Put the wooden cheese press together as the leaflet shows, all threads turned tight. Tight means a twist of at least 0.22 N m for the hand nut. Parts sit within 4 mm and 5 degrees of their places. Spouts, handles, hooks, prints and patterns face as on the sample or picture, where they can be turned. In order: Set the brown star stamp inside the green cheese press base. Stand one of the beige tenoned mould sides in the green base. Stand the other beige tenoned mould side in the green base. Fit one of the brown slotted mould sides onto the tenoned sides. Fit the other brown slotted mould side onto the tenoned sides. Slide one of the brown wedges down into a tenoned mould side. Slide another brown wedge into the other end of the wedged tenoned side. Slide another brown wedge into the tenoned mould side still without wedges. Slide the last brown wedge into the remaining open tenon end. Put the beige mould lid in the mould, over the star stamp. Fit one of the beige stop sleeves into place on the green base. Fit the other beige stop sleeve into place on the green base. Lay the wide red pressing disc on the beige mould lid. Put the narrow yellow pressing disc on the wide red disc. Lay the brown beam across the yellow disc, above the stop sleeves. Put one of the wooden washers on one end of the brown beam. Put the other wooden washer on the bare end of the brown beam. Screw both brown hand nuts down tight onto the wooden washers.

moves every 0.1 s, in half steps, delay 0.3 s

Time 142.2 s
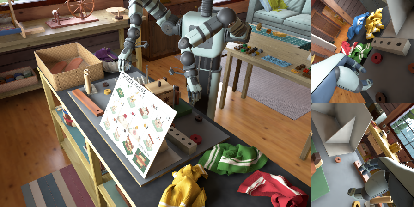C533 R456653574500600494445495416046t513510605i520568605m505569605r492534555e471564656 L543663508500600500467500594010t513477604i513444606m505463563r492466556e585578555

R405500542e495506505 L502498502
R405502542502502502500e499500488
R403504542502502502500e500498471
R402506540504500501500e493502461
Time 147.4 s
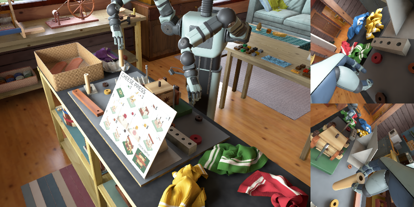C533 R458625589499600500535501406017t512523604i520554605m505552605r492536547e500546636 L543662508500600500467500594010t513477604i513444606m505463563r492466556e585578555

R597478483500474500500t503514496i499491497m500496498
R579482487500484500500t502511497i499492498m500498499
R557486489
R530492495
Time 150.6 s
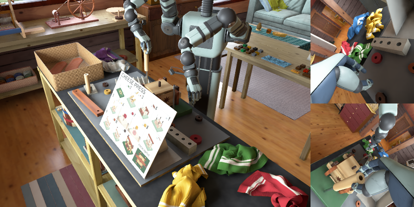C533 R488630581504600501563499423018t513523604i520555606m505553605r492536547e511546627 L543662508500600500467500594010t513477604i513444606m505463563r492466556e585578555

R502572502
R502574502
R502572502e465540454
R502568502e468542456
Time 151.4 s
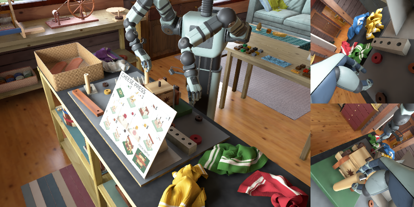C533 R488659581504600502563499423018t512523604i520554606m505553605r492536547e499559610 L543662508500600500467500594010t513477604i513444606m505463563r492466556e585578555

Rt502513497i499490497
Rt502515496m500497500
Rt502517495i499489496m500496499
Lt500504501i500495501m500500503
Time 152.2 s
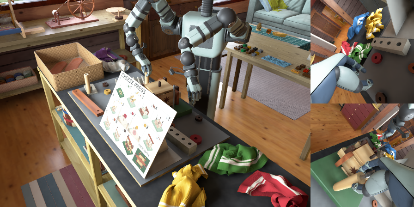C533 R488663581504600501563498423017t512523604i521553605m505551605r492536547e498561609 L543662508500600500467500594013t513478605i513442606m505463564r492466556e585578555

Li505490497m502467508
Li503496499m502482501
hold
Lm500496500
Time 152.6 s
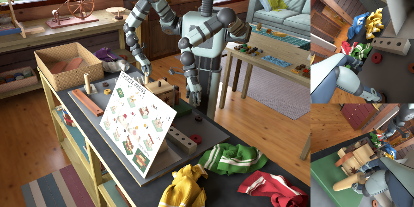C533 R488663581504600501563498423017t512523604i520554605m505551605r492536547e498561609 L543662508500600500467500594080t512509604i518413605m504417606r492466556e585578555

Rt502512497i499492498m500498499 L506500499t500499500i501502500m500502499
R502500502t501504499i499497499m500499499 L526500490500502500500t500496501i500505501m500504499
R502498502t500499500i500501500m500501500 L552500478500504500500t500495501m500505500
L577498469500508502500t500493502m500501501
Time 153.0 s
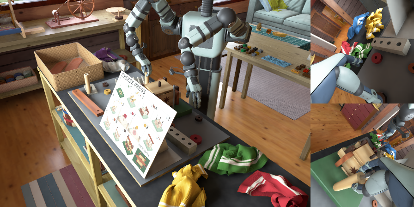C533 R488663581504600501563498423017t512523604i520554605m505551605r492536547e498561609 L543662508500600500467500594080t512510603i520411604m505411606r492466556e585578555

Rt500499500i500501500m500501500 L594500461500510502500t500498500m500502500
Rt500499500m500501500 L602500459500512500500m500501500
R503494503t500497500i500503500m500503500 L596500460500512500500
R501476504t500493500i500506500m500509500r500499502 L581498468500508500500t500501500
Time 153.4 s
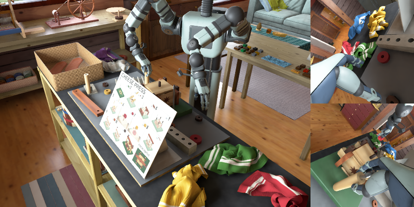C533 R488663581504600501563499423020t512521604i520555605m505553605r492536547e498561609 L557662501500600500472500596076t512504605i520416605m505415606r492466556e598574550

R500454502t501490500i500510500m500512500r500499504 L560500476500506500500
R500438502t501490500i500510500m500513500r500499504 L532498489
R500432502t501495500r500499505
R498436502t500498500i500504500r500499504
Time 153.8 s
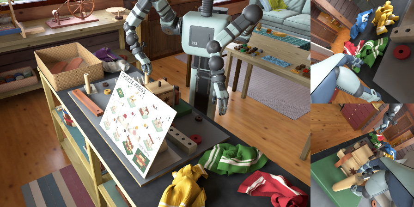C533 R489658581504600502563499423033t512515604i520561605m505560605r492535549e500558611 L574663494500600500478500598077t512505604i520416605m505416605r492466556e613572547

R494444501r500499504
R476462501500504500500 L500500502
R453478500500510500500
R426490500500518500500
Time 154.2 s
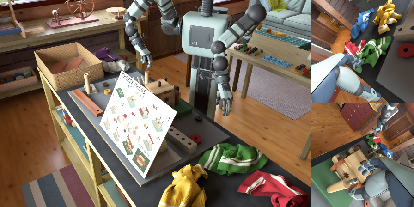C533 R488645581504600501563499423046t513510604i520568605m505569605r492534554e506551618 L575662493500600500479500598076t512505605i520416605m505416605r492466556e614572547

R406494500500526500500
R397500498498532502500
R393504497498536502500
R395506497498538502500 L502498502
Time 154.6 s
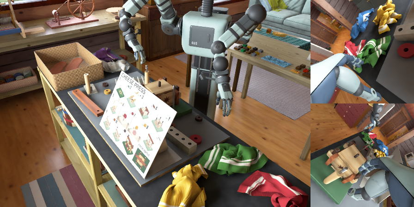C533 R477642580504600501556499417046t513510604i520568605m505569605r492534555e501551621 L575663493500600500479500598076t512505605i520416605m505416605r492466556e614572547

R397508496499540504500
R397514496501540504500
R396516494500538502500
R398520494498536502500
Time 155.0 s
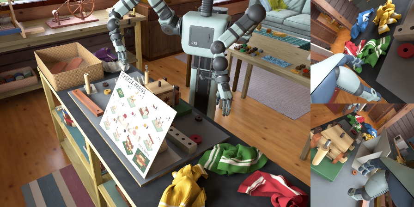C533 R451644580503600500529499404046t513510604i520568605m505569605r492534555e487557625 L575663493500600500479500598076t512505605i520416605m505416605r492466556e614572547

R398524494499532504500
R402530499501526504500
R403534505500520502500
R407534515
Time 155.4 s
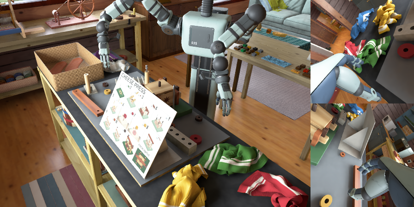C533 R429648578501600500504500400046t513510604i520568605m505569605r492534555e476565627 L575662493500600500479500598076t512505605i520416605m505416605r492466556e614572547

R412532520
R425524521
R445514518498502502500
R470504513
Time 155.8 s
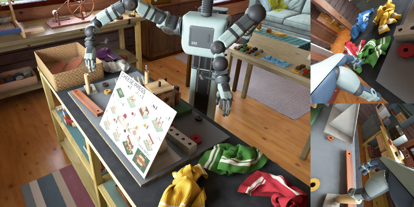C533 R409656580501600500495500400046t513510604i520568605m505569605r492534555e463580631 L575663493500600500479500598076t512505605i520416605m505416605r492466556e614572547

hold
hold
hold
hold
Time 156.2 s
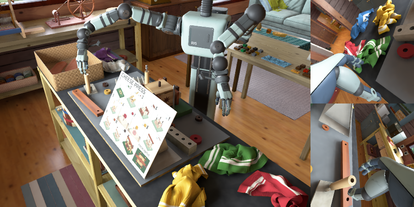C533 R401658583500600500494500400046t513510604i520568605m505569605r492534555e458589635 L575662493500600500479500598076t512505605i520416605m505416605r492466556e614572547

hold
R504498501
hold
R506496501
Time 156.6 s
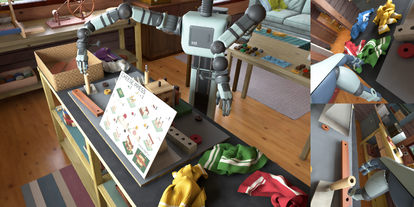C533 R401658583500600500494500400046t513510604i520568605m505569605r492534555e458589635 L575663493500600500479500598076t512505605i520416605m505416605r492466556e614572547

hold
hold
hold
R502516502t500504500i500496500m500497500
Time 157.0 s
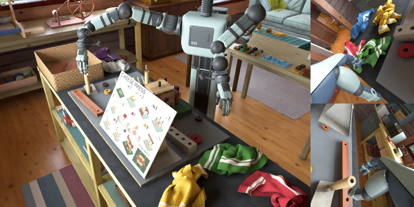C533 R401658583500600500494500400046t513510604i520568605m505569605r492534555e458589635 L575663493500600500479500598076t512505605i520416605m505416605r492466556e614572547

R502534500500498500500t500506500i500495500m500495500
R502544500i500495500
R502538500t500504500i500495500m500496500
R504524501t500504500i500495500m501496500
Rt500504500i500495500m501496500
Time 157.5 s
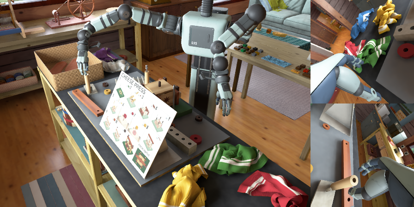C533 R401663583500600500495500400039t513514604i520565605m505566605r492534555e457593634 L575662493500600500479500598076t512505605i520416605m505416605r492466556e614572547

R505498503t500504500i500495500m500496500
Rt500504500i500495500m500496500
Rt500504500i500495500m500496500
Rt500504500i500495500m500496500
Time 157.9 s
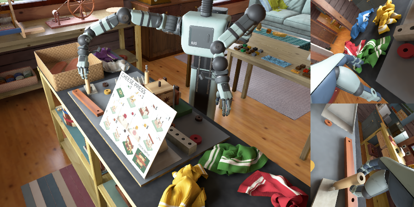C533 R401667582500600500495500400029t513518604i520559605m506561605r492534555e457594634 L575663493500600500479500598076t512505605i520416605m505416605r492466556e614572547

Rt500504500i500494500m500496500
Rt500499500i499500500m500496500
Rm500496501
Rm500495500
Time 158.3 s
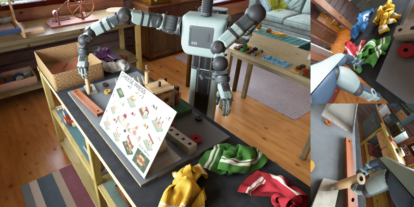C533 R401667583500600500495500400022t513521605i520555606m505557605r492534555e457594634 L575662493500600500479500598076t512505605i520416605m505416605r492466556e614572547

Rt500507499i500495499m500500499
Rt501512497i500492498m500499498r500500498
Rt501511498i500494499
R504484501t501511498i499493499m500497499r500500497
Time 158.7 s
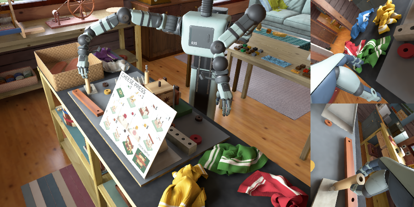C533 R401667583500600500495500400022t513520605i520555606m505553606r492534555e457594634 L575662493500600500479500598076t512505605i520416605m505416605r492466556e614572547

R504458501t502512497i498492498m500496499
R506440501i498491497r500500498
R508438500t502512497r500500498
R520446496502498500500r500500498
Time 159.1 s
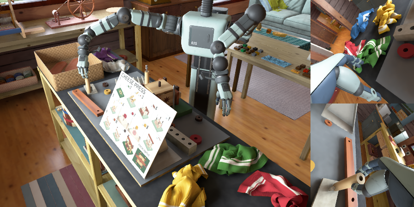C533 R401665583500600500495500400018t512523604i521554606m506553605r492534553e457593634 L575663493500600500479500598076t512505605i520416605m505416605r492466556e614572547

R540452485502496500500r500500498
R562456476500490500500
R585454469500484500500r500500498
R597456464500478500500
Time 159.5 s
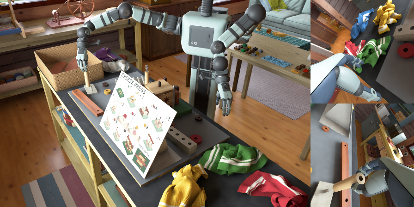C533 R403654582500600500496500400018t512523604i520553606m506553605r492534551e460584634 L575662493500600500479500598076t512505605i520416605m505416605r492466556e614572547

R600460461500474500500t502513496m499496498r500501498
R600466461500470500500t502512497
R602468459500468500500
R601470457500466500500m500497499r500501499e545476463
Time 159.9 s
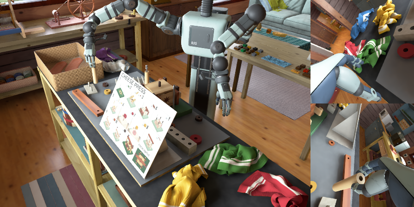C533 R420645575500600500508500400018t512522604i520553606m506553605r492534549e471571628 L575663493500600500479500598076t512505605i520416605m505416605r492466556e614572547

R603472455500464500500
R603474455500464500500
R603474455500462500500
R601474455500462500500
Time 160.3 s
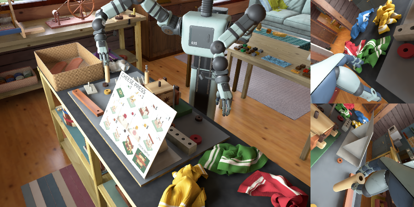C533 R440639566500600500531500405018t512523604i520553606m505553604r492535547e481564621 L575663493500600500479500598076t512505605i520416605m505416605r492466556e614572547

R600474453500462498500
R600476453500464498500
R600476453500464500500
R600476453500466500500
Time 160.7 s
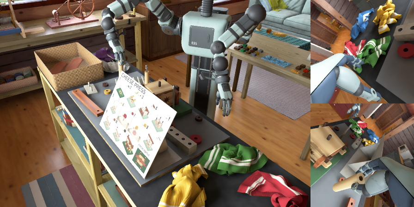C533 R461634556500600500556500417018t512523604i520553606m505553605r492535547e489561615 L575663493500600500479500598076t512505605i520416605m505416605r492466556e614572547

R600474453500468500500
R599474456500472500500e516508478
R599474456500472500500
R599476456500476498500
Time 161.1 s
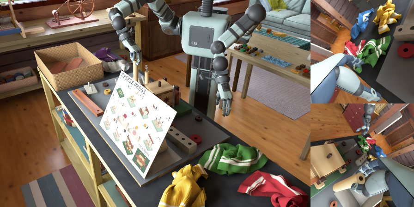C533 R479630546500600500573500432018t512523604i520553606m505553605r492535547e494561611 L575663493500600500479500598076t512505605i520416605m505416605r492466556e614572547

R598476454500480498500
R598476454498488500500
R597476456498494500500
R584478465
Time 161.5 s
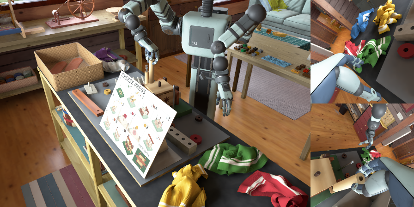C533 R500625536500600501585501448018t512523604i520553606m505553605r492535547e498563606 L575662493500600500479500598076t512505605i520416605m505416605r492466556e614572547

R566482473
R541490483
R517496494
R502498502
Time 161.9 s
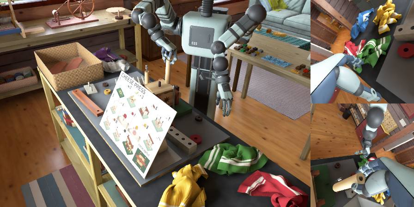C533 R521620526499600501588501453018t512523604i520553606m505553605r492535547e506566599 L576663493500600500479500598076t512505605i520416605m505416605r492466556e614572547

Rt503512497i498490497r500501500
hold
hold
hold
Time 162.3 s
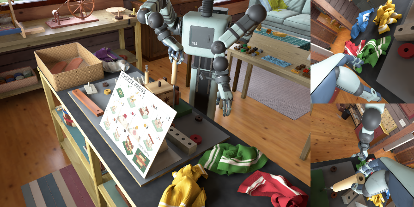C533 R524619524500600500588500453018t512523604i520553606m505553605r492535547e507566599 L575663493500600500479500598076t512505605i520416605m505416605r492466556e614572547

R497500505
hold
hold
hold
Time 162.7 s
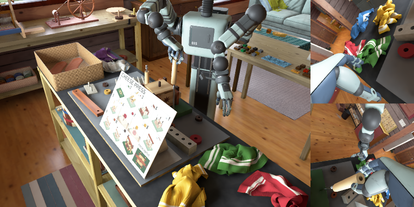C533 R524619524500600500588500453018t513522604i520553606m505552604r492536547e507566599 L575663493500600500479500598076t512505605i520416605m505416605r492466556e614572547

R501508504503500495500
R501516504504500491500
R499520504
R499516504501500496500
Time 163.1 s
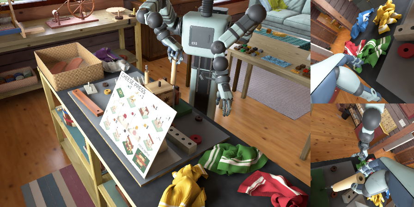C533 R524619524501600501588500453018t513522604i520553606m505552604r492536547e506567598 L575663493500600500479500598076t512505605i520416605m505416605r492466556e614572547

R501510506t501512497
hold
hold
hold
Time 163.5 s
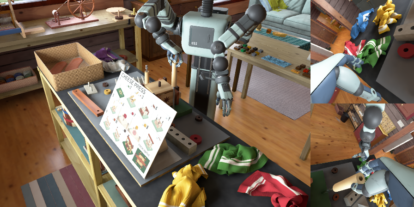C533 R524623524505600503588497453018t513522604i520553606m505552604r492536547e505569598 L575663493500600500479500598076t512505605i520416605m505416605r492466556e614572547

R500512502
R501526504
R499530506
R499524506
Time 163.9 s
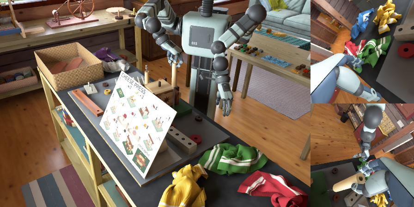C533 R524623524505600503588497453018t512522604i520553606m505552605r492536547e505569598 L575663493500600500479500598076t512505605i520416605m505416605r492466556e614572547

R499514506
hold
hold
hold
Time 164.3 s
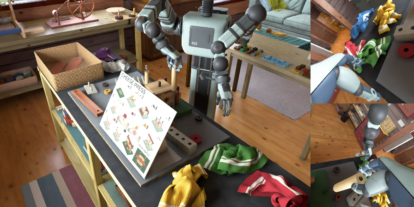C533 R524629524505600503588497453018t512522604i520553606m505552605r492536547e506569597 L575663493500600500479500598076t512505605i520416605m505416605r492466556e614572547

R501524504
R501552504
R500572502t501512497m500498500
R500574502
R499576504
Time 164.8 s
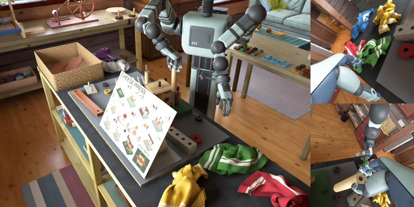C533 R524631525505600503588497453018t512522604i520553606m505552604r492536547e507569596 L575663493500600500479500598076t512505605i520416605m505416605r492466556e614572547

R499574504
R499574504t503512497i499489496m500496498
R499570506t503514496i498488496
R497556507t503516496i498487496m500495498
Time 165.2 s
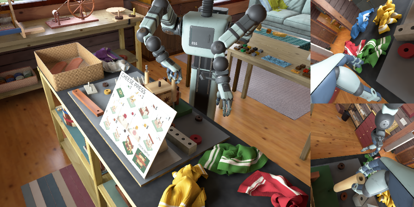C533 R524646524505600503588497453018t511523604i520553606m505553605r492536547e508574592 L575663493500600500479500598076t512505605i520416605m505416605r492466556e614572547

R497540507t504516495i498487495m500494498
R497520507
hold
hold
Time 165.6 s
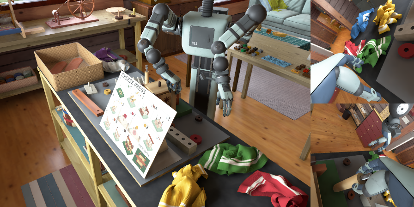C533 R524661524505600503588497453018t511523604i520553606m505553605r492536547e509581588 L576663493500600500479500598076t512505605i520416605m505416605r492466556e614572547

hold
R497502507t504512497i498490497m500496498 L477508489
R497500507t501504499i499497499m500498499 L451518474
R497500507t500499500i500501500m500501500 L430530460
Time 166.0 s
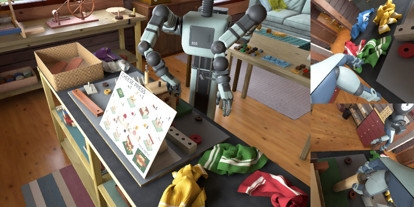C533 R524663524505600502588497453017t511524604i520553605m505553605r492536547e509581588 L576663493500600500479500598076t512505605i520416605m505416605r492466556e614572547

L418538453498502498500
Rt500499500 L413544452
R499494506t500499500i500500499m500501500 L416546455
R499476506t500497500i500502500m500502500 L433548468
